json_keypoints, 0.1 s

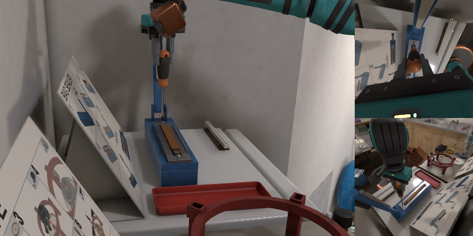R 649 -435 256, -1 -3 -100, -97 -22 1, 31. Camera 975 570 429, -33 -89 -31, -94 34 2
{"arm": {"points": [649.9, -430.5, 375.6, 673.8, -429.0, 255.3, 624.2, -440.3, 256.1]}}

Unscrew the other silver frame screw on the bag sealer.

{"arm": {"points": [647.2, -431.3, 375.9, 666.5, -443.5, 256.3, 628.3, -426.9, 255.7]}}
